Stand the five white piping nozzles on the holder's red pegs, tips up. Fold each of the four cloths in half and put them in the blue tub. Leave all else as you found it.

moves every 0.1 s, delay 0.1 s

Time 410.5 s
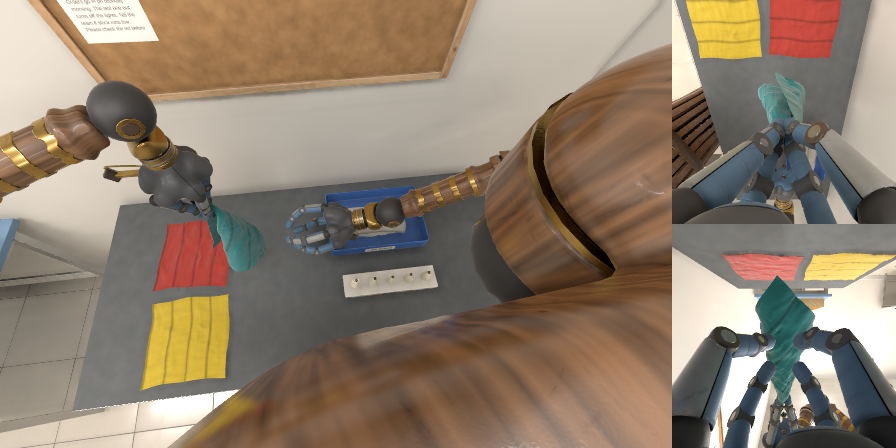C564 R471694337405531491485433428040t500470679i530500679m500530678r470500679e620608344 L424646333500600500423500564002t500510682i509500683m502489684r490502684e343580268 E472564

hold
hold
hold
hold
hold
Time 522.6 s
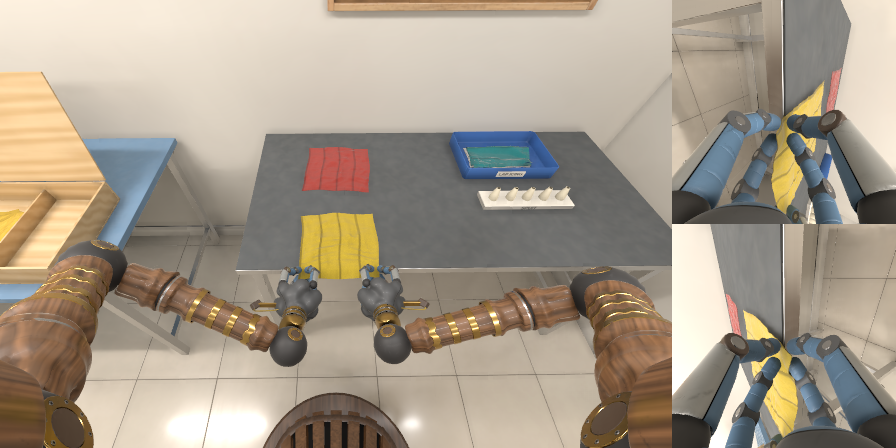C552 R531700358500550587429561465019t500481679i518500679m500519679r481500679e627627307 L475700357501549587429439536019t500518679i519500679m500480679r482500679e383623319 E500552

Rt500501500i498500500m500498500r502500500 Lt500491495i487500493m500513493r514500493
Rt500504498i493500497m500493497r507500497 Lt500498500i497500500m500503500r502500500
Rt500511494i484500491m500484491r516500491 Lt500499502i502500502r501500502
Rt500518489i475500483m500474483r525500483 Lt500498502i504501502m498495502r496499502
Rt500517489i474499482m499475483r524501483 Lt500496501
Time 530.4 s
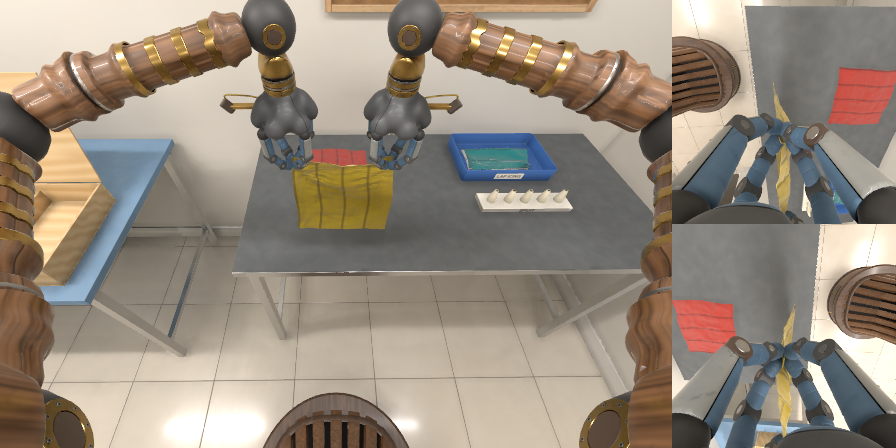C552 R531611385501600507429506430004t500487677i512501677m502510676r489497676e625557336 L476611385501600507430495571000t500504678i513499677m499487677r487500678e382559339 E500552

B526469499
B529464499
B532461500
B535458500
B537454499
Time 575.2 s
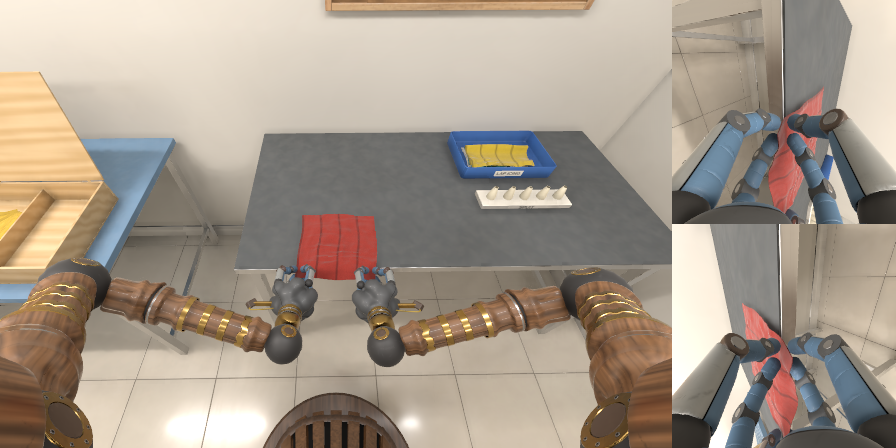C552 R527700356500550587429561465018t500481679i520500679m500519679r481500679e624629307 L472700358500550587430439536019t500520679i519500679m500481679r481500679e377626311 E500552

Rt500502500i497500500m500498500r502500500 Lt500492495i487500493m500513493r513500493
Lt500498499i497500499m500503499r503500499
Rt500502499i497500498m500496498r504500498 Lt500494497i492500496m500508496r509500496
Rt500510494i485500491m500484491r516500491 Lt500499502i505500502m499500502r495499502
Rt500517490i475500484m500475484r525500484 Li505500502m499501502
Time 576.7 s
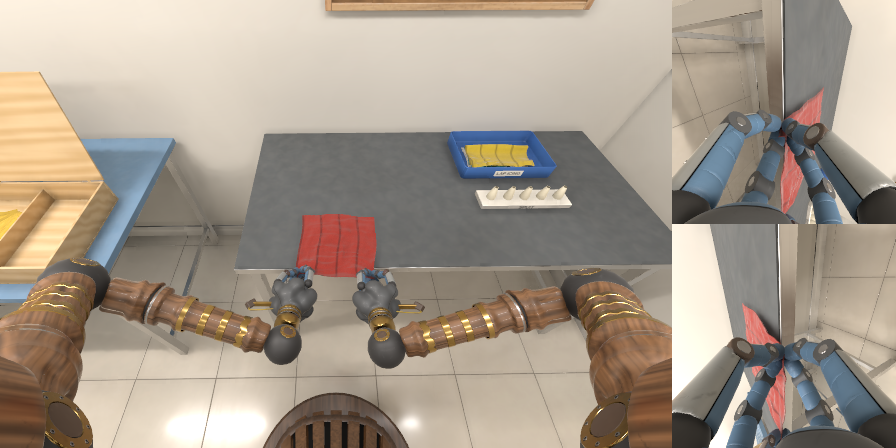C552 R528700356500550587429561465002t500489676i511501676m501511677r489498677e625629307 L472700358500550587430439536000t500509682i518500679m500491683r482500679e377626311 E500552

Lt500474481i470500481m499541474r529500481
Lt500473482r526499483
Li476500485m499539475
hold
hold
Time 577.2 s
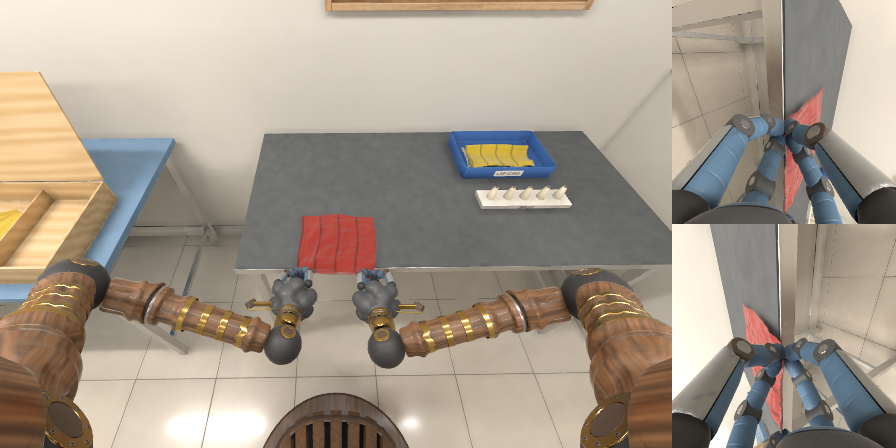C552 R528700356500550587429561465002t500489676i511501676m501511677r489498677e625629307 L472700358500550587430439536000t500510682i511500676m501492683r488502676e377626311 E500552

hold
R500497500 L500497500
R500494501499501499500 L500494501499500500500
R501490503498501499500 L500491502497500500500
R500487504497500500500 L500488503496500500500
R500484505495500500500 L500484504496500500500
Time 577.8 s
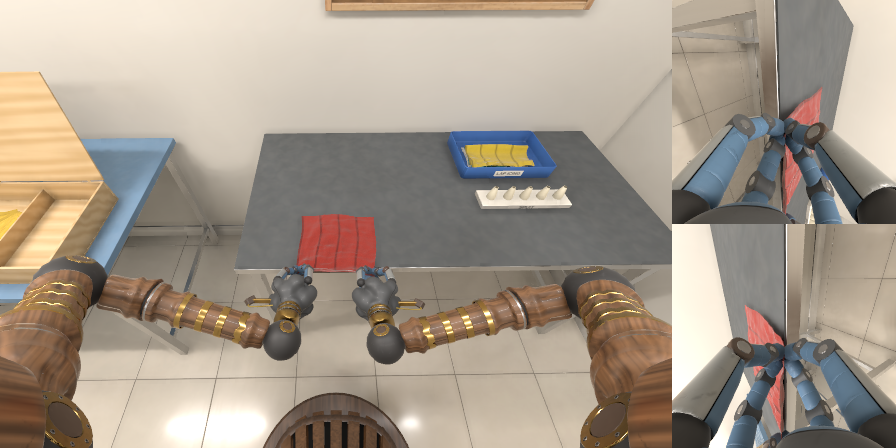C552 R528697357501552585429561464002t500489676i511501676m501511677r489498677e625629308 L472697358501552585430440538000t500510682i511500676m501492683r488502676e376624312 E500552

R500480506494500500500 L500480505495500500500
R500476508493500500500 L500476507493500500500
R501473510492500500500 L500473509492500500500
R500469512491500500500 L500469510491500500500
R500466513490500500500 L500466511489500500500
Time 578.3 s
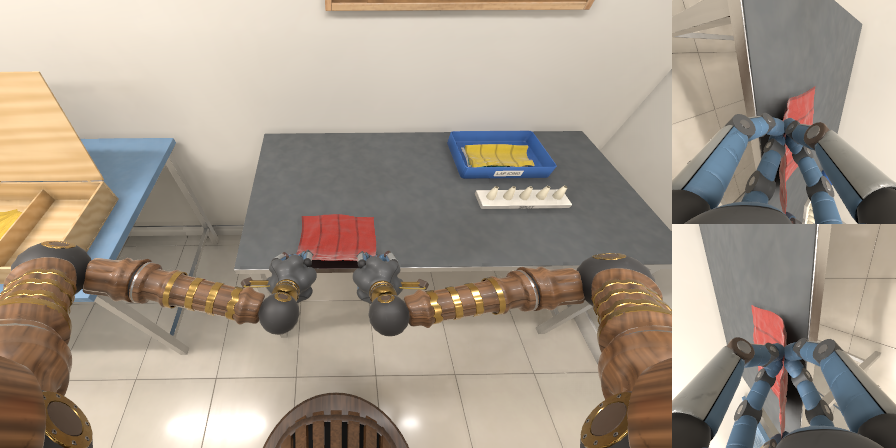C552 R528686361501563578429555456002t500489676i511501676m501511677r489498677e629621311 L472686362501563578430445545000t500510682i511500676m501492683r488502676e372617315 E500552

R500464514489500500500 L500464513488500500500
R501463515488500500500e503481510 L500463514488500500500
R500463515488500500500 L500463515488500500500
R500463516488500500500 L500463515488500500500
R500463515488500500500 L500463514488499500500
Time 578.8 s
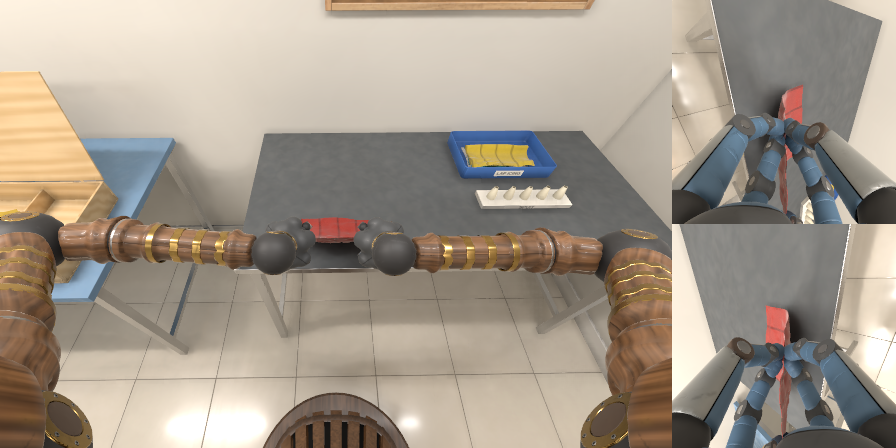C552 R528667369501578562429544445002t500489676i511501676m501511677r489498677e631611316 L472667369501578562430456556000t500510682i511501676m501492683r489502676e369602320 E500552

R501463515488500500500 L500463514488499500500
R500463513488500500500 L500463513488500500500
R500462512488500500500 L500462512488500500500
R500462512489500500500 L500462511489500500500
R500463512489500500500 L500462511489500500500
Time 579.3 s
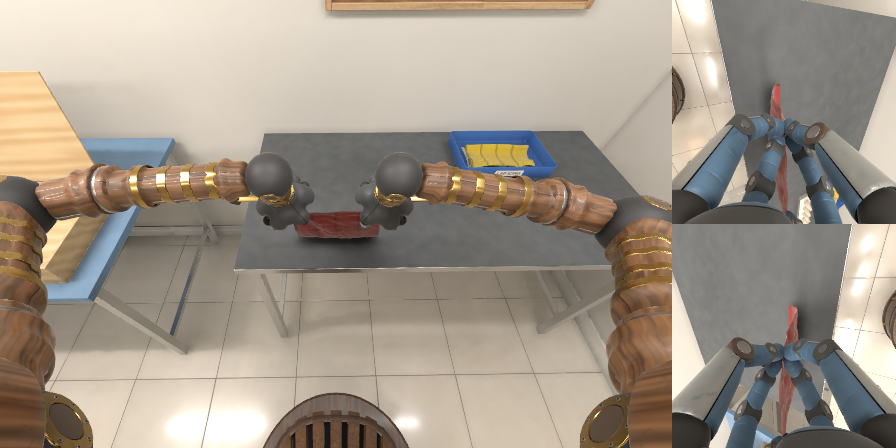C552 R528647376500590543429530436002t500489676i511501676m501511677r489498677e629598324 L472647376500590543429470564000t500510682i511501676m501492683r489502676e370588326 E500552

R501463511489501500500m499476483 L500463511489500500500
R500462510489500500500e492465516 L500463511489500500500
R500462510490500500500e495454515 L500463510489500500500
R500464509491500500500e492460513 L500464508490500500500
R500467508491500500500e493461510 L500467507491500500500
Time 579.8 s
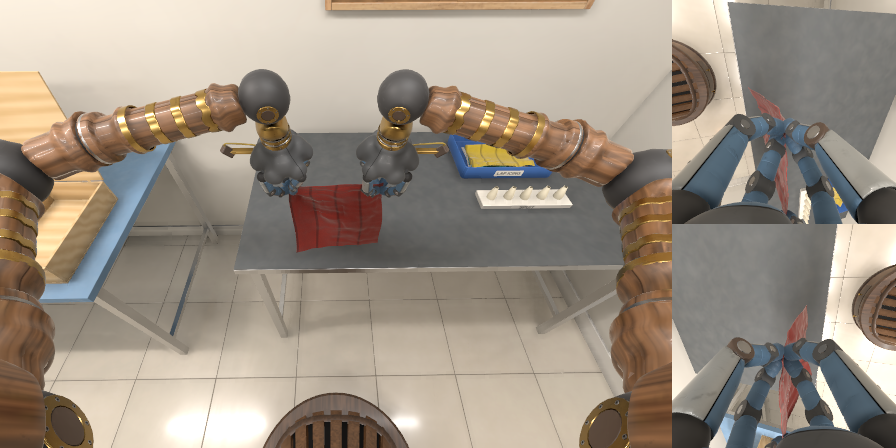C552 R528627382500597524429517432002t500489676i511501676m501510677r489498677e625580332 L472627382501597523429484569000t500510682i511501676m501492683r489502676e374575332 E500552

R500470507492500500500e493463508 L500470507492500501500
R500474506494500500500e492472507 L500475506494500500500e509475507
R501479504495500500500e496489504 L501478504495500500500e506471505
R501482502495500500500e496499504 L500482503496500500500e506479504
R500484502496500500500e495473502 L500485502496500500500e505489504
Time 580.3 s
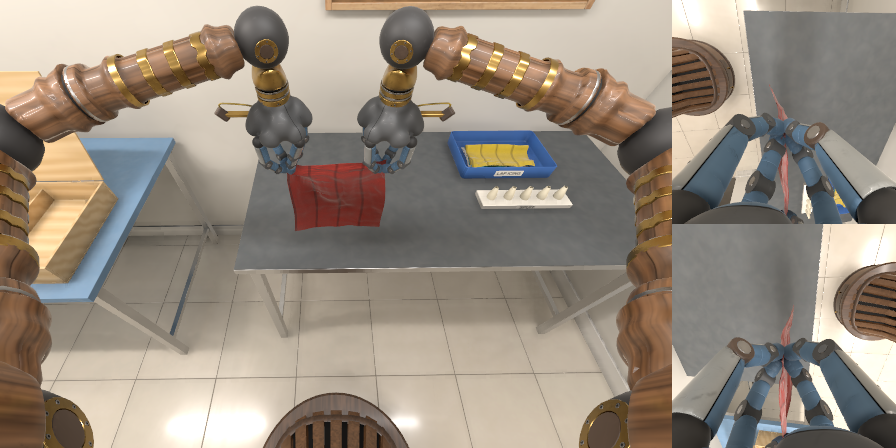C552 R528613385500599511429508430002t500489677i511501676m501510677r489497677e622564336 L472613385500599511429492570000t500510682i511501676m501493682r489502676e378562336 E500552

R500490501e497471501 L500490501497500500500
R500492501499500499500e497485501 L499492500
R500497499499500500500
hold
hold
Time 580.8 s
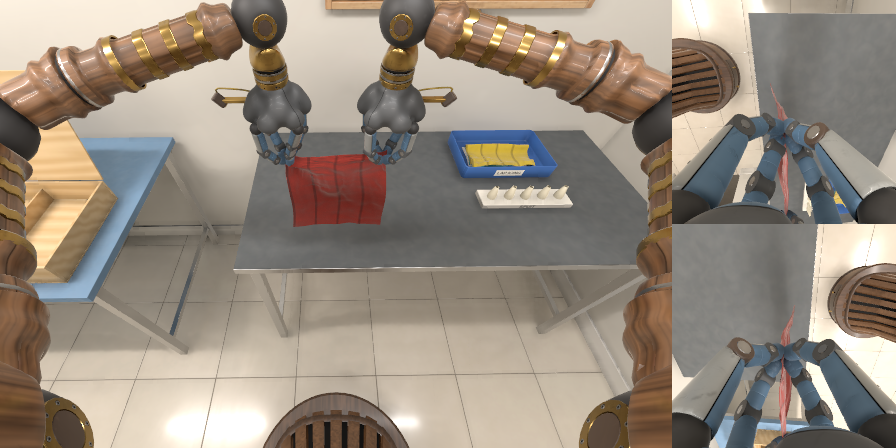C552 R528608385501600507429506430002t500489677i511501676m501510677r489497677e621555337 L472608386500600508429495571000t500510682i511501676m501493682r489502676e379558337 E500552

hold
hold
L500499499499500500500
R500499499
hold
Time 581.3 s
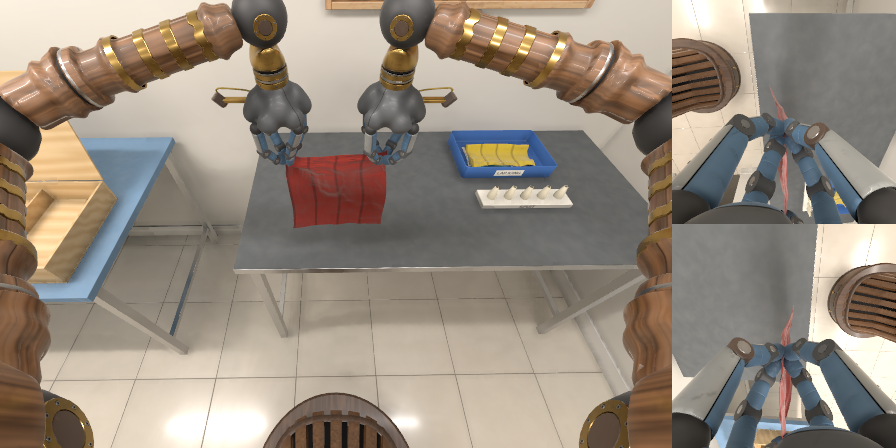C552 R528608385500600507429506430002t500489677i511501676m501510677r489497677e621555336 L472608386500600507429495571000t500510682i511501676m501493682r489502676e379558337 E500552

hold
hold
hold
hold
hold
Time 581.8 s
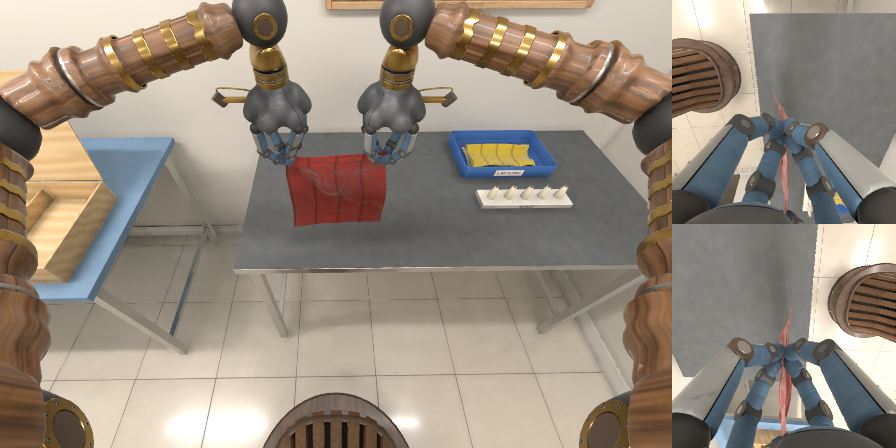C552 R528608385500600507429506430002t500489677i511501676m501510677r489497677e621555336 L472608386500600507429495571000t500510682i511501676m501493682r489502676e380558337 E500552

hold
hold
hold
hold
hold
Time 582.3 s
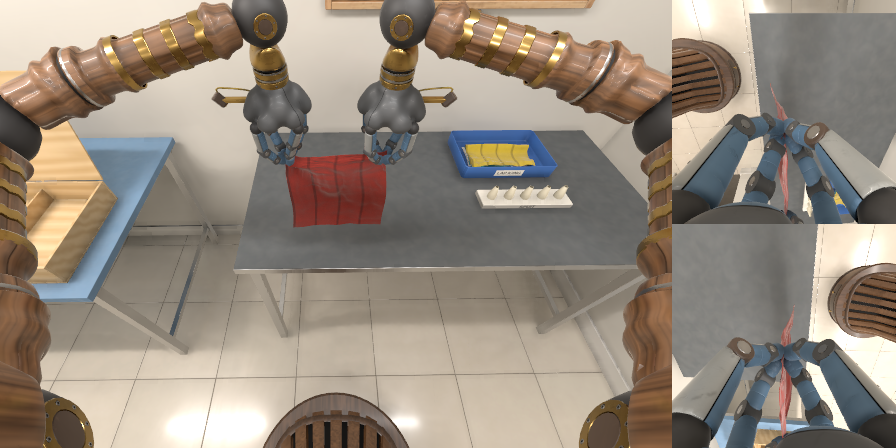C552 R528608385500600507429506430002t500489677i511501676m501510677r489497677e621555336 L472608386500600507429495571000t500510682i511501676m501493682r489502676e380558337 E500552

hold
hold
hold
hold
hold
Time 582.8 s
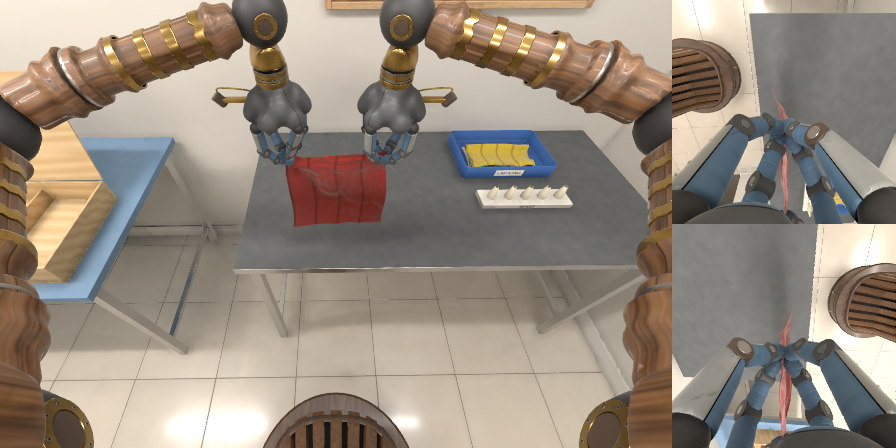C552 R528608385500600507429506430002t500489677i511501676m501510677r489497677e621555336 L472608386500600507429495571000t500510682i511501676m501493682r489502676e380558337 E500552

hold
hold
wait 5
B502498500
B505494500
B510488501
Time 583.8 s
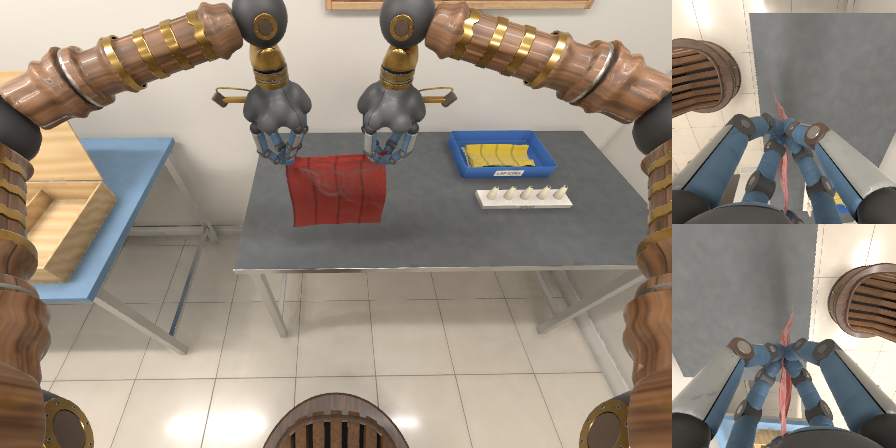C552 R528608386501600508429506430002t500489677i511501676m501510677r489497677e621555337 L472608386500600507430495571000t500510682i511501676m501493682r489502676e380558337 E500552

B515483501
B519479501
B522475500
B526470501
B530466501
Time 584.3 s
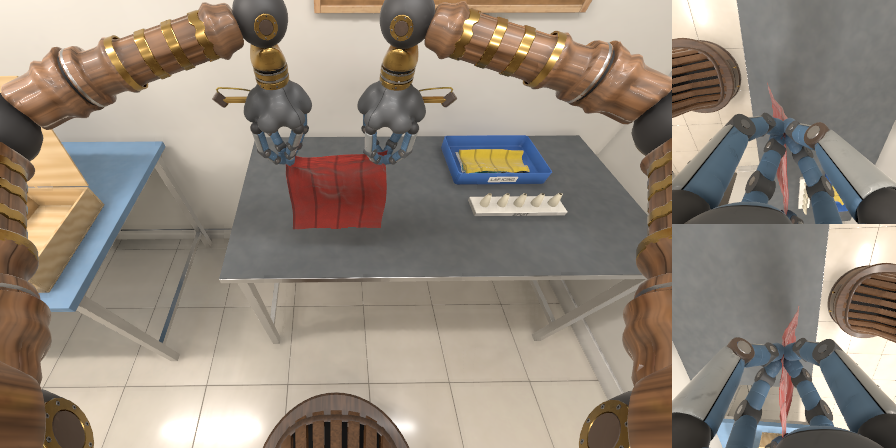C552 R528608386501600507429506430002t500489677i511501676m501510677r489497677e619555335 L472609386501600507430496571000t500510682i511501676m501493682r489502676e378558336 E500552

B533463501
B535460501
B538457502
B540455502
B542453501
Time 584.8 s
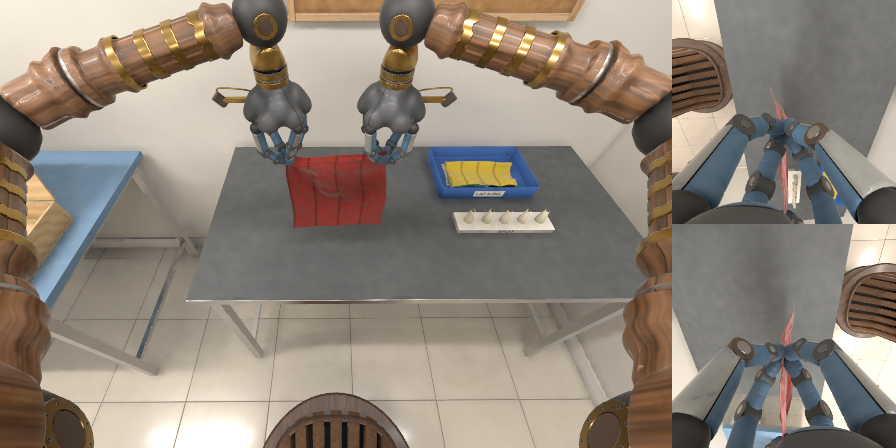C552 R528608386501600508429506430002t500489677i511501676m501510677r489497677e619555335 L472608386500600507429495571000t500510682i511501676m501493682r489502676e377558335 E500552

B543451501
B543450502
B544450502
B544450501
B544451501
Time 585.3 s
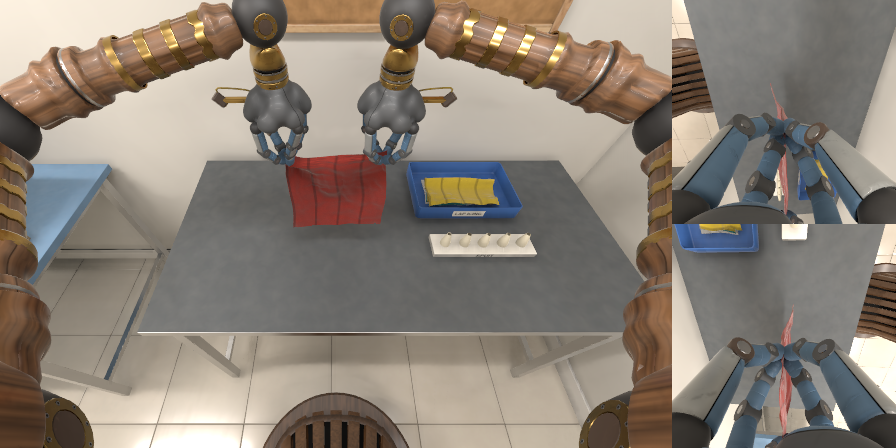C552 R528608386500600507429506430002t500489677i511501676m501510677r489497677e618555334 L472608386500600507430495571000t500510682i511501676m501493682r489502676e377558335 E500552

B543452502
B541453502
B539455502
B537458501
B535461501
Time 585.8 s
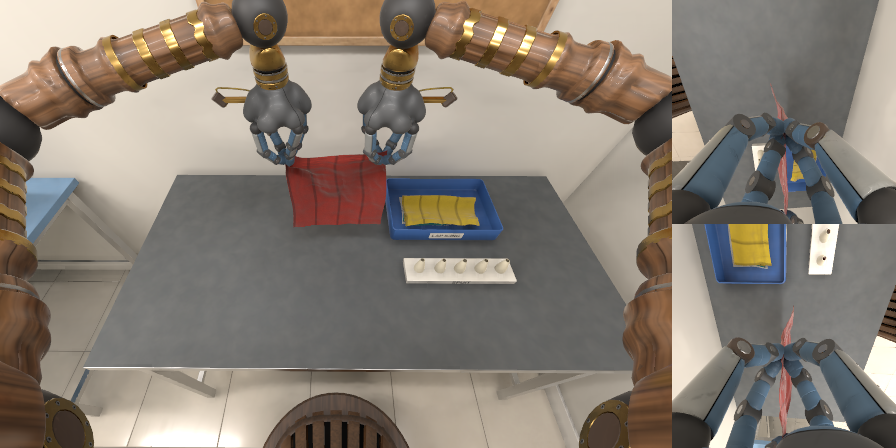C552 R528608385500600507429505429002t500489677i511501676m501510677r489497677e618555334 L472608385500600507430495571000t500510682i511501676m501493682r489502676e377558335 E500552

B532464501
B529467501
B525471501
B522476501
B518480501
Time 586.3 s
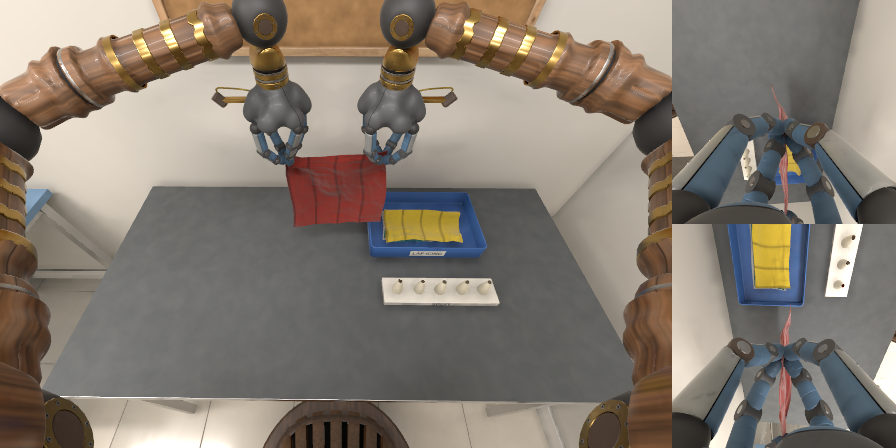C552 R528608385500600507429505429002t500489677i511501676m501510677r489497677e619555335 L472608385500600507430495571000t500510682i511501676m501493682r489502676e378558335 E500552

L498499498 B513485500
B509490500
B505495500
hold
hold
